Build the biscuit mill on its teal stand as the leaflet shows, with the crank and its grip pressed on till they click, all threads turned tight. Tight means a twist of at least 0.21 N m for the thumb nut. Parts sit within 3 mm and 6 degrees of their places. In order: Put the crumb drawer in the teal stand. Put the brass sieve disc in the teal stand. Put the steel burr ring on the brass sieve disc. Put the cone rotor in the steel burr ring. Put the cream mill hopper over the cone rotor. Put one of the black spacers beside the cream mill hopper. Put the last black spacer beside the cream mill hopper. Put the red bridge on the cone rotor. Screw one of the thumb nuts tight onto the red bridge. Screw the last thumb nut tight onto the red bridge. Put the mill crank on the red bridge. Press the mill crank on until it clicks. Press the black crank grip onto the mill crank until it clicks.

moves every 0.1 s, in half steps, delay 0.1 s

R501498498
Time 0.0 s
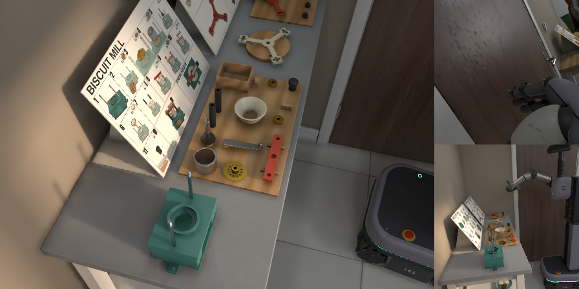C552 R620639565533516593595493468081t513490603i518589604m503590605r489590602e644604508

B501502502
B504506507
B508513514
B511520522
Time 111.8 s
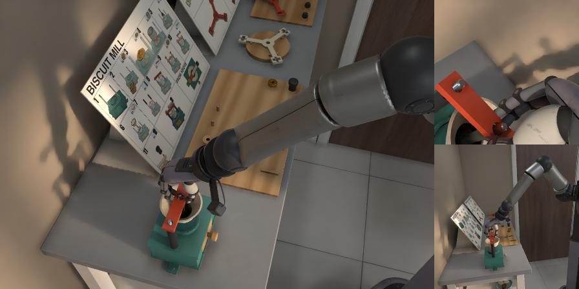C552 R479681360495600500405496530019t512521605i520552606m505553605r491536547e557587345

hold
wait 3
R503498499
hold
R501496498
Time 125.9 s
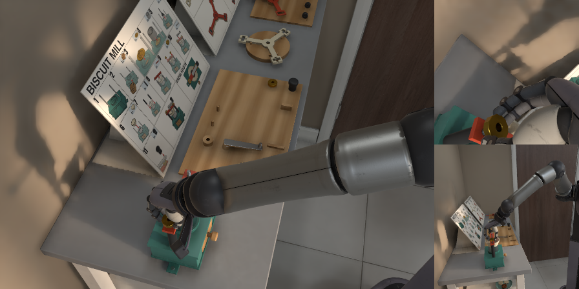C552 R476678346500600502419499558021t513521604i520554605m505554605r491536547e559596324

R503502499
hold
Rt501511498m500493498
hold
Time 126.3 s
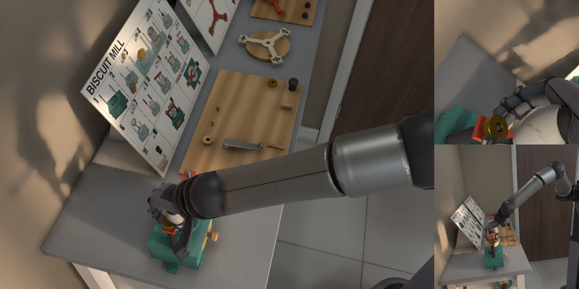C552 R476679346500600502419499558021t513521605i520554605m505555606r491536547e559596324

hold
R499498502t501506499i500498500m500496499
R495498504497500501500t500500499i500499500m500500499
R493498507t500499500i500502500m500502500
R489500509t500498500i500504500m500503500
R485500511t500498500i500505500m500505500
R484500513497500501500t500496499i500509500m500510500r500499502
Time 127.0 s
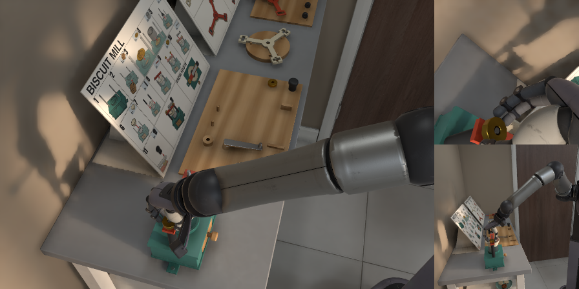C552 R474679347500600501419500558029t513515605i520557605m505556606r491536547e558596326

R479500505t500495499i500510500m500511500r500499504
R472500498t500497499m500508500r500499504
R468500497r500499505
R464500502t501503500r500499504
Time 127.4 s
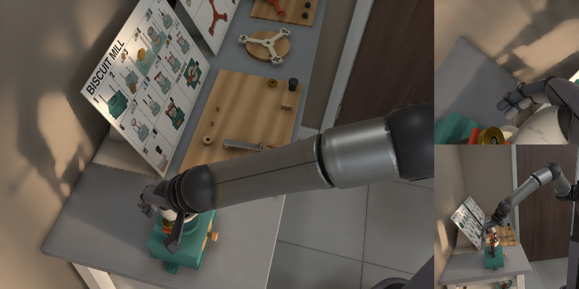C552 R471679347500600499419501558050t512505604i520567605m505567606r491535551e555598328

R470498516t501506500r500499504
R476498527t500508500
R492500536t499509500
R505498538t497510500
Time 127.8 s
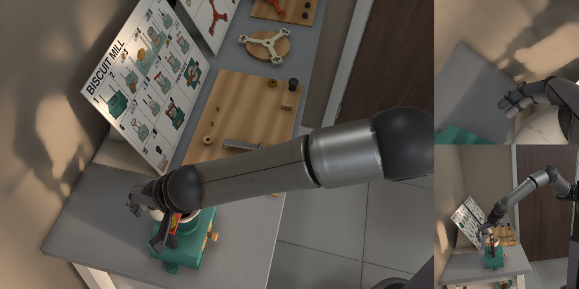C552 R466679349500600499419501558048t517507604i520567605m505568606r491534555e552600331

R522498535t495508500
R535498527t493504500
R540500509t492500500
R540500491t493496500
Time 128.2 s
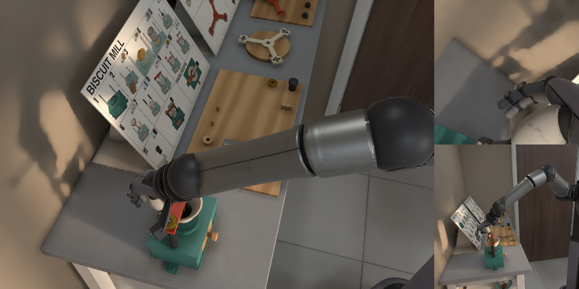C552 R468679354500600499419500558037t515518604i520567605m505568606r491534555e554597332

R532500476t494493500
R521500466t497490501
R507500461t500489501
R493500461t504489501
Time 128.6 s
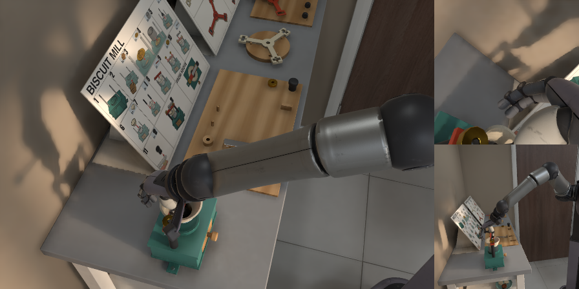C552 R472679351500600500419500558039t505516604i520567605m505568606r491534555e556596329

R477500470t508491501
R468498480t511495501
R464498499t512501501
R468498514t509506501
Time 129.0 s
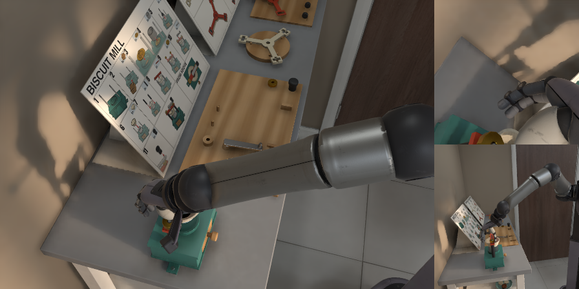C552 R470679347500600500418500558054t509501604i520567605m505568606r491534555e554599329

R481498528t506509500
R493500534t502508500
R510498534t498509500
R523498530t496508500
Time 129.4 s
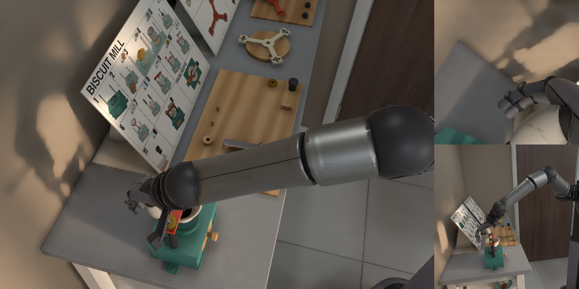C552 R466679350500600499419501558048t521507604i520567605m505568606r491534555e552600332

R535498520
R541498507t492501500
R540500491t490497500
R534500475t489492500
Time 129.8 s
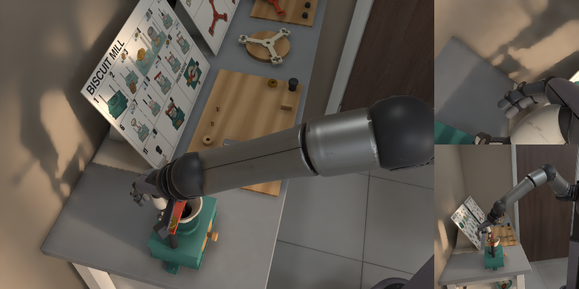C552 R469679354500600499419500558034t519521603i520567605m505568606r491534555e554597331

R522502464t490487501
R508502457t495484501
R491502460t500483501
R477500467t505485501
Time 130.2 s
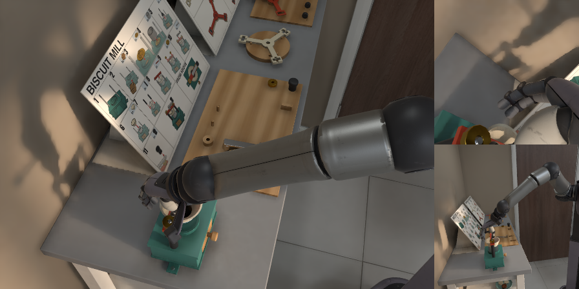C552 R473679350500600500419500558041t503514603i520567605m505568606r491534555e556597328

R465498483t510491501
R464500499t511498501
R469500517t511503501
R479500530t507507501
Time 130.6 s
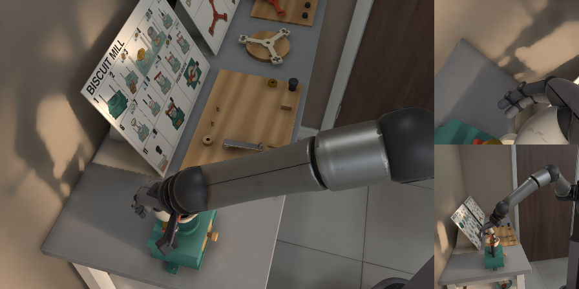C552 R468679347500600499418501558056t511499604i520567605m505568606r491534555e553600329

R497498537t503509500
R512498535t499511500
R527498528t496511500
R537498521t494510500
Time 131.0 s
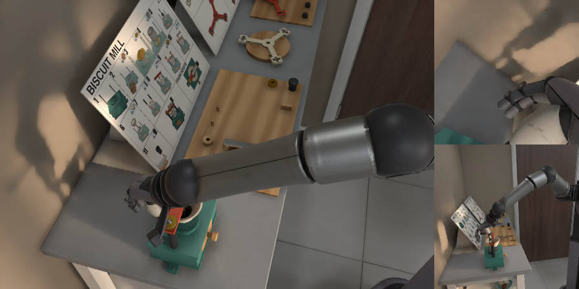C552 R466679351500600499419500558049t524506604i520567605m505568606r491534555e553599332

R542500510t490506501
R542500495t488500501
R534502490t488493501
Rt486487501
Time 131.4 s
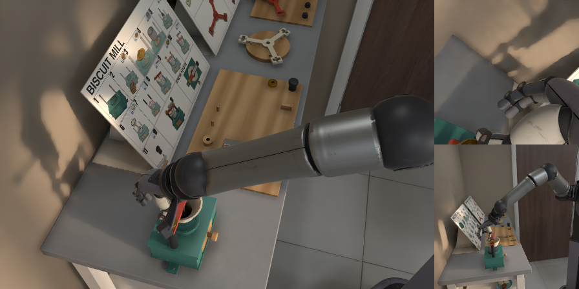C552 R471679354500600499419500559030t518524603i520567605m505568606r491534555e555596330

Rt489483501
Rt493483500
Rt498487500
Rt504498500
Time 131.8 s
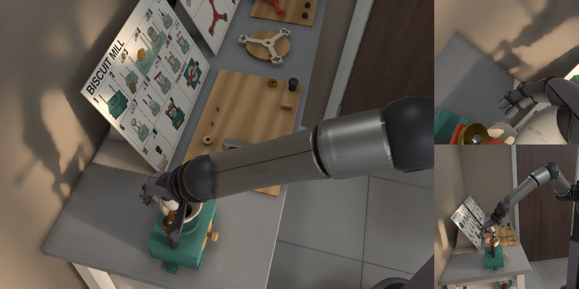C552 R473680352500600500419500558046t505509604i520567605m505568606r491534555e556596330

Rt507503501
Rt507505501
R503498492t505505500
R500498478t505505500
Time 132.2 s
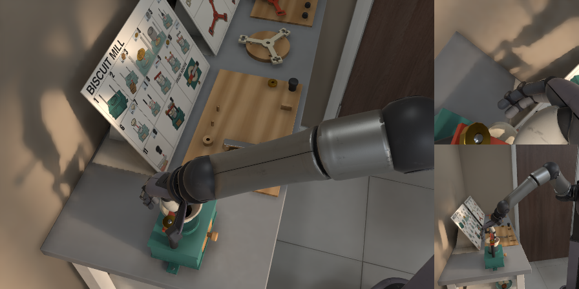C552 R473680352500600500419501558047t509508604i520567605m505568606r491534555e556596330

R494498469
R486498464t506504500
R476496468
R465498480t509506501
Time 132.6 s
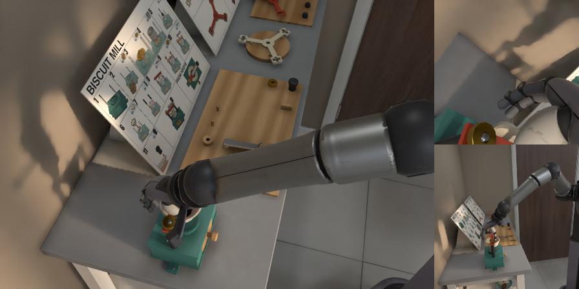C552 R473680349500600500418501558048t507507604i520567605m505568606r491534555e556598328

R461498497t510509501
R466500518t506511500
R479500530t502510500
R495498535t497501500
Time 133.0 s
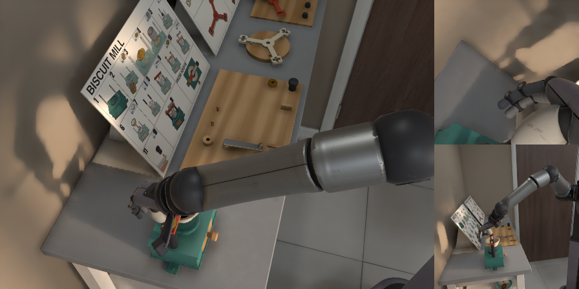C552 R467680348500600500419501558041t518514605i520567605m505568606r491534555e553601330

R510496531t495497500
R523496526
R533498516t495495500
R538498505t496494500
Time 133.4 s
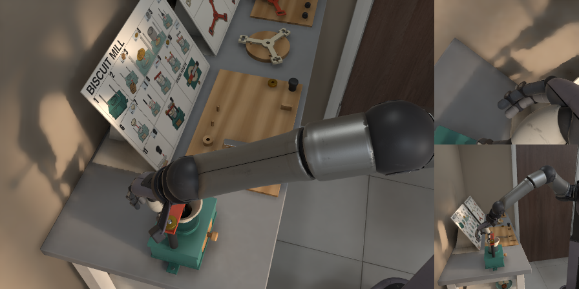C552 R467680353500600499419500558039t516516604i520567605m505568606r491534555e553599332

R538500490t495491500
R534500475t496489500
R521500463t498487500
R505498457t501488500
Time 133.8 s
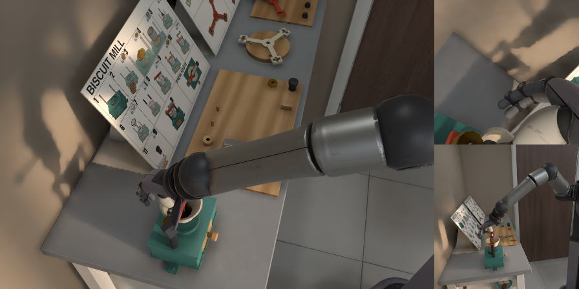C552 R472680353500600499419500558040t508515604i520567605m505568606r491534555e556597329

R489498460t504491500
R474498470t506495500
R469500486t508500501
R464500502t508503501
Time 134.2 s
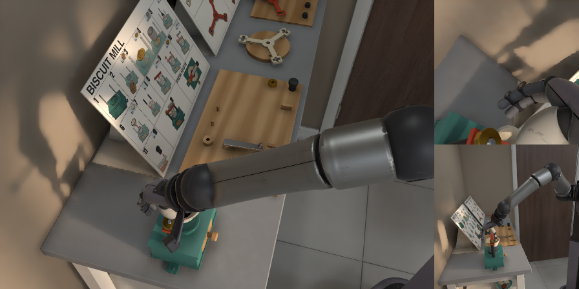C552 R471680347500600500418500558053t508502604i520567605m505568606r491534555e555599328

R470500516t506506501
R481500528t504509500
R495498535t501511500
R511498537t498512500
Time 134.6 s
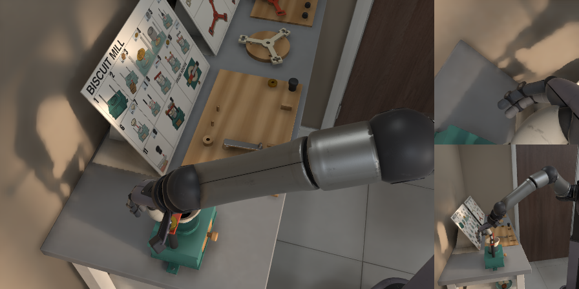C552 R466680349500600499419501558052t518503604i520567605m505568606r491534555e552601331

R524498532t495510500
R536498522t493507500
R540498506t491502500
R540500489t491498500
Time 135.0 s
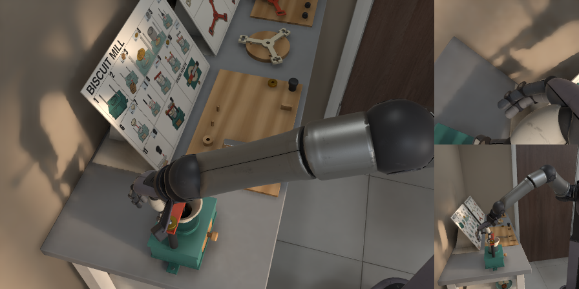C552 R469680354500600499419500558036t518519604i520567605m505568606r491534555e554598331

R531500473t492494501
R518500464t494490501
R501500460500498500500t498487501
R486500464500492500500t502486501
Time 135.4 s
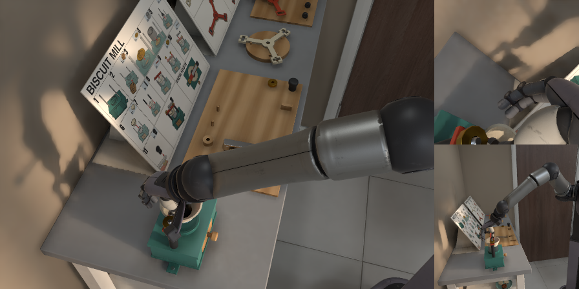C552 R473680351500600500419500558035t506520603i520567605m505568606r491534555e556597328

R478500458500484500500t507486501
R478500448500472500500t511487502
R498498454499462502500t515489502
R528498478499454502500t520494503
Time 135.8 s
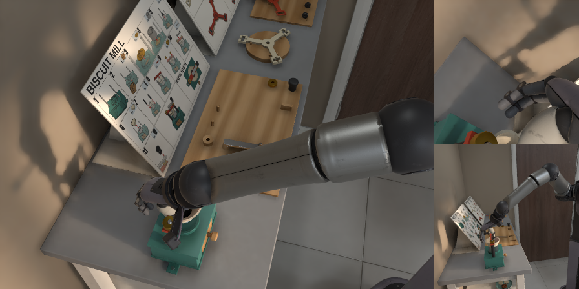C552 R471680348501600500413501550048t495507602i520567605m505568606r491534555e555597330

R534498514501450503500t524501502
R519500550500448500500t508506500
R494498547499448502500t500507500
R476500517498448499500t495506500
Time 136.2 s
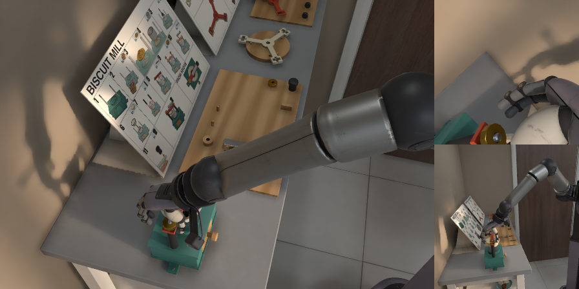C552 R473680349500600500403500526049t518506604i520567605m505568606r491534555e555590343

R476498486500448500500
R488498468500448500500
R502496462499450502500t499504500
R506496463499454502500t502506500
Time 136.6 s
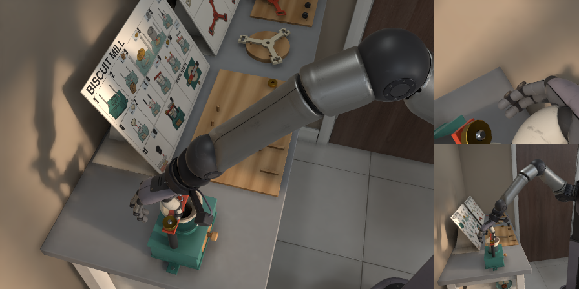C552 R471680348501600500400501498049t510506604i520567605m505568606r491534555e552591357

R515496471499462502500t504507500
R531496487499472502500t506508500
R536496498499482502500t507509500
R530498502500490500500t506508500
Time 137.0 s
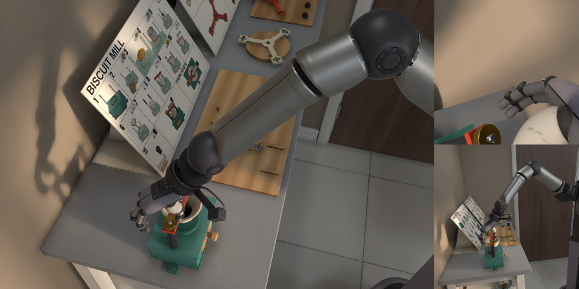C552 R473680345500600500402500478045t511510604i520567605m505568606r491534555e554590366

hold
Rt499499500
Rt498496500
R503498499
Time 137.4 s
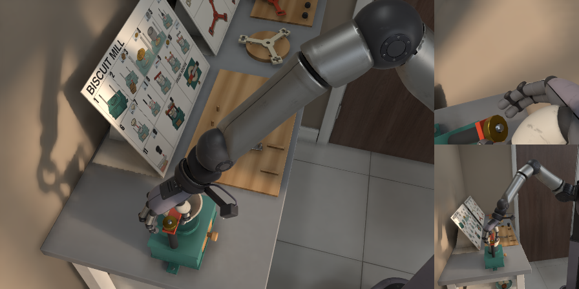C552 R476680346500600500403500475040t514515604i520567605m505568606r491534555e554589367

hold
Rt499505500i500495500m500495499
R501498498500502500500
R501498498500504500500i500495500m500495500
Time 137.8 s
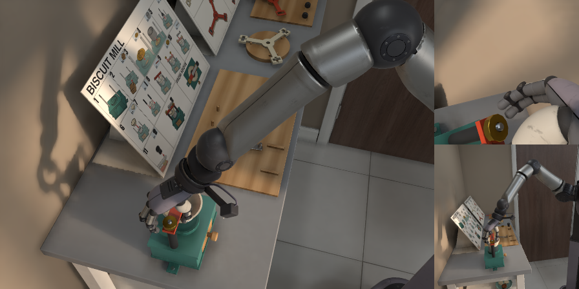C552 R476680346500600500403500476037t513515604i520564605m505564605r491534555e554589367

R501498498500506500500t500504500i500495500m500496500
R503498499500506500500t500503500i500495500m500496500
R503498499500506500500t500503500i500495500m500495500
R503498499500506500500t500503500i500495500m500496500
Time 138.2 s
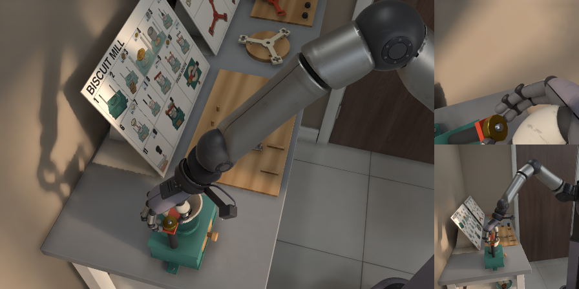C552 R476680346500600500402500479028t513519604i520558605m505559605r491534555e554589365

R502498497500508500500t500503500i500495500m500496500
R502498497500518500500t500504500i500495500m500495500
R503498499500536500500t500499500i499500500
R503498499500554500500t500501500i500499500m501500500
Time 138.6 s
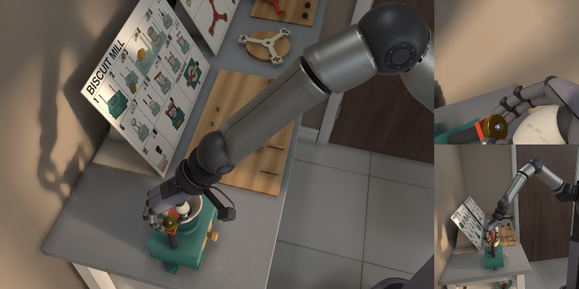C552 R476680346500600500401500487023t512520604i520555606m505555605r491534555e555588360

R504498498500566500500t502515496i499492497m500494497r500500499
R504498498502572501500t503529490i498485495m500487494r500500497
R503498499502574501500t505536483i497480492m499482491
R503496499502574501500
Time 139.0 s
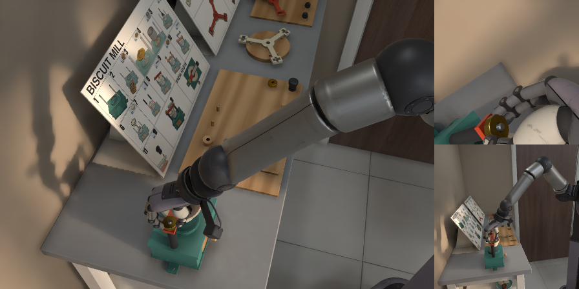C552 R476680345501600500403501523018t510523604i520553605m506556605r491534553e557589340

R502496501502574501500t507535483m498480490r500500498
R503496502502562501500t509534483r500500498e510542419
R503496502501542503500t511535483r500500498
Rt512535483r500500498
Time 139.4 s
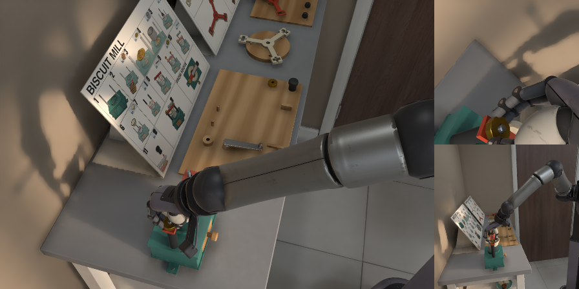C552 R475680345500600500416500554017t506524603i521551604m507556605r491534551e559595326

R505496503500510500500
Rt515535483i497485494m498479490r500501498
hold
hold
